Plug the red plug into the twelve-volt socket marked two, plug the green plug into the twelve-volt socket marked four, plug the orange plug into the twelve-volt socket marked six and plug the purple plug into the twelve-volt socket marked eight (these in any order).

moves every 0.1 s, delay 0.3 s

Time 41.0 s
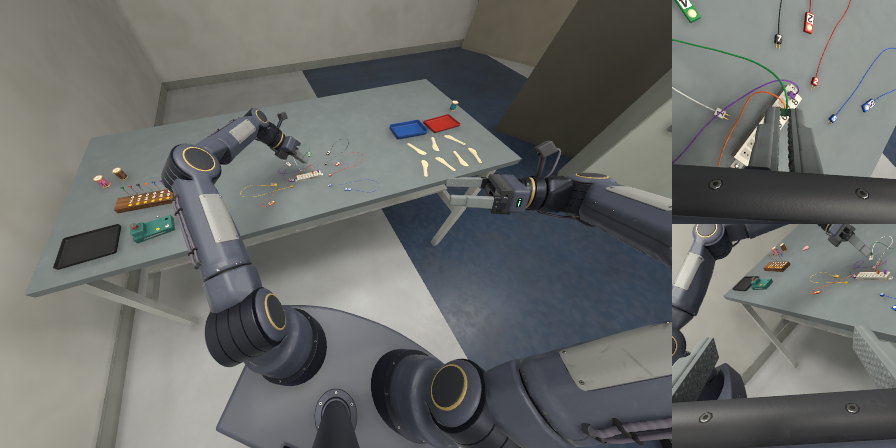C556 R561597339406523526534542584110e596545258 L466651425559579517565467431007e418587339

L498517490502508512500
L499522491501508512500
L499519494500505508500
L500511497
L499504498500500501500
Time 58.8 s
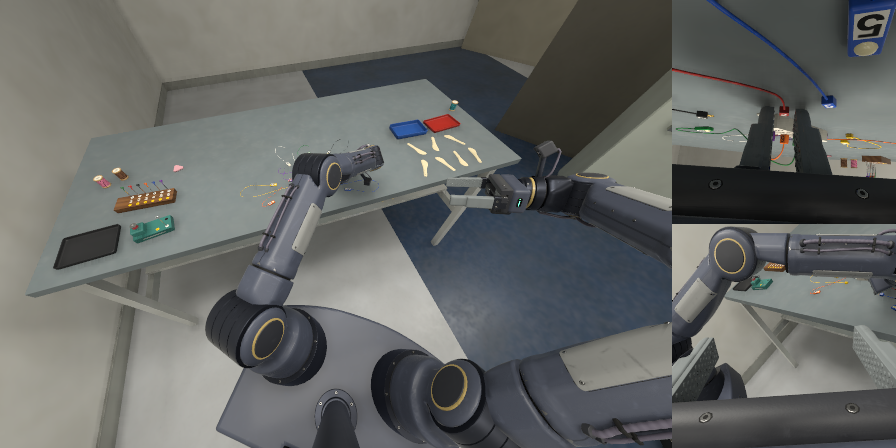C556 R561597339406523526534542584110e596544258 L486667419426560530462499407015e489597345

L499499499
L499499499500500500500
hold
hold
hold
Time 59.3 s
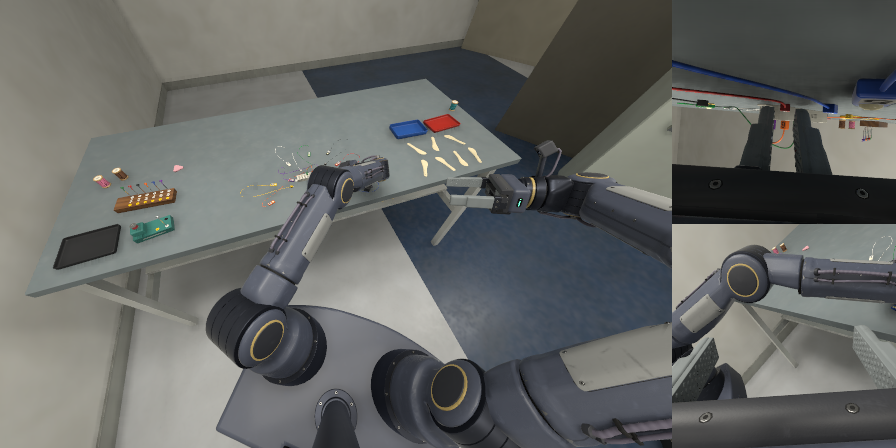C556 R561597339406523526534542584110e596544258 L486666419418547532463500407015e493601344

hold
L498500499
L497500499
hold
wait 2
L499500499500497500500
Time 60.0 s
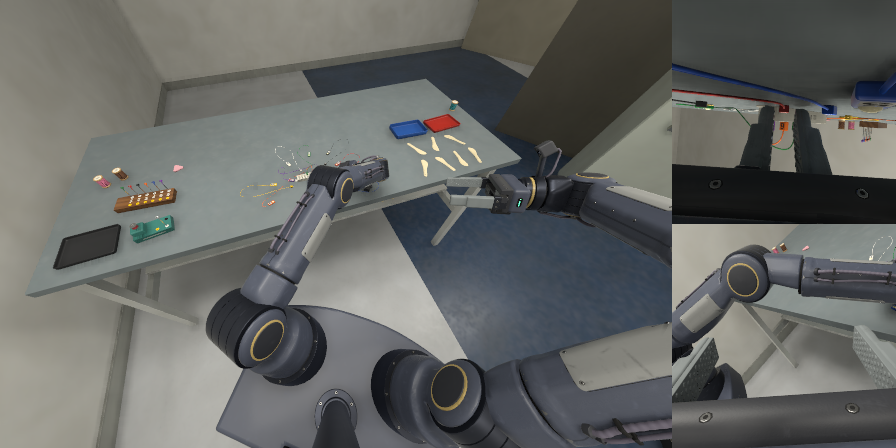C556 R561597339406523526534542584110e596544258 L485666419418547532463500407015e493601344

L498500500500495500500
hold
L498500499
hold
hold
hold
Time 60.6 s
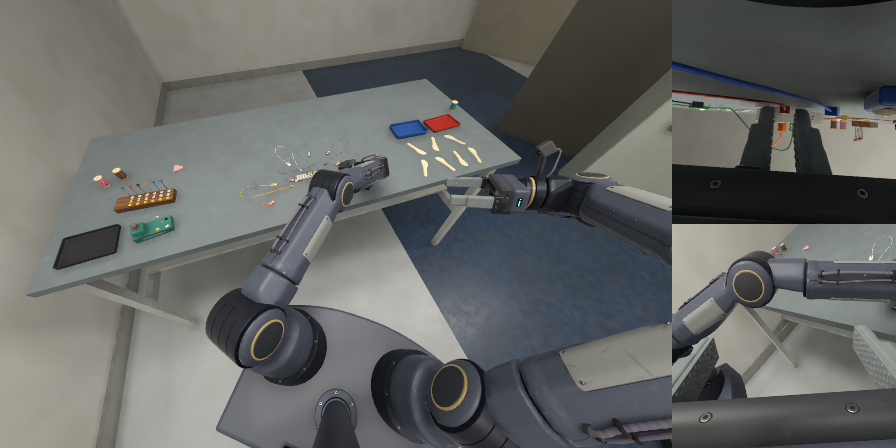C556 R561597339406523526534542584110e596544258 L485667419416547528468500405015e494605344

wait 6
L500499499500499500497
hold
L499500499500500500500
L498500499500501500497
L499499499500500500497
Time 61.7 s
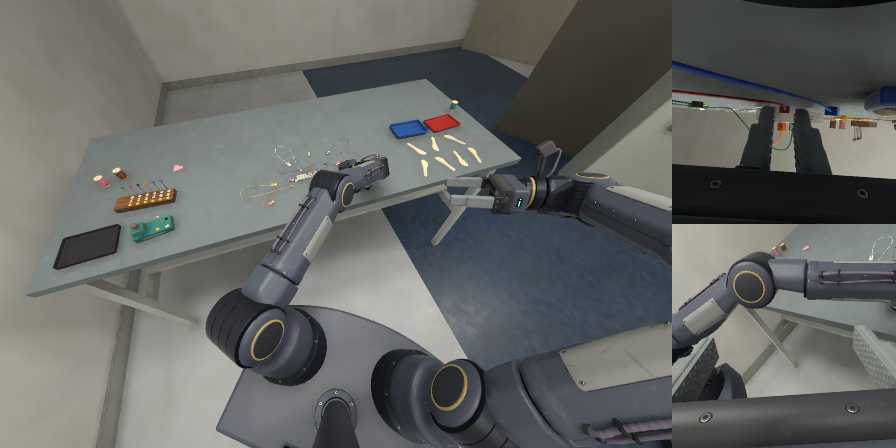C556 R561597339406523526534542584110e596544258 L485667419416547528468500405012e494606344

hold
L499500499500500500497
hold
L499499499
hold
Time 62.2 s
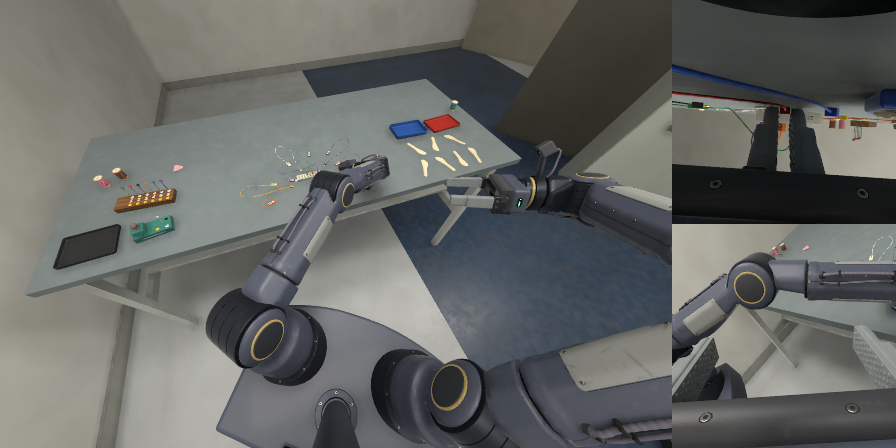C556 R561597339406523526534542584110e596544258 L485667419416547528468500405007e494606344

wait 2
L498494499500499498500
L498489499500498495500
L496483499500497490500
L495481499500496486500
L494480499500494483500
L493482499500494481500
